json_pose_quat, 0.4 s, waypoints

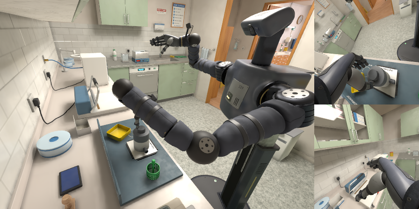R 480 -320 464, 81 28 -51, 52 -74 42, 96, tips 15 -12 123, 21 106 124, 4 106 125, -13 107 122, -28 104 102. L 566 49 172, 0 0 -100, 39 92 0, 54, tips 15 -12 124, 21 -81 125, 4 -82 125, -12 -82 122, -27 -84 110. Camera 541 604 550, -7 -89 -46, -100 6 4
{"right": {"position": [0.480, -0.320, 0.464], "rotation": [0.045, 0.791, 0.358, 0.494], "gripper": 0.096, "thumb": [0.015, -0.012, 0.123], "index": [0.021, 0.106, 0.124], "middle": [0.004, 0.106, 0.125], "ring": [-0.013, 0.107, 0.122], "little": [-0.028, 0.104, 0.102]}, "left": {"position": [0.566, 0.049, 0.172], "rotation": [0.001, -0.197, -0.980, 0.000], "gripper": 0.054, "thumb": [0.015, -0.012, 0.124], "index": [0.021, -0.081, 0.125], "middle": [0.004, -0.082, 0.125], "ring": [-0.012, -0.082, 0.122], "little": [-0.027, -0.084, 0.110]}}

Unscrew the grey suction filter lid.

{"right": {"position": [0.479, -0.320, 0.464], "rotation": [0.046, 0.791, 0.357, 0.494]}, "left": {"position": [0.566, 0.049, 0.168], "rotation": [0.001, -0.223, -0.975, 0.000], "gripper": 0.049, "thumb": [0.016, -0.019, 0.124], "index": [0.021, -0.078, 0.125], "middle": [0.004, -0.080, 0.125], "ring": [-0.012, -0.080, 0.122], "little": [-0.027, -0.082, 0.110]}}
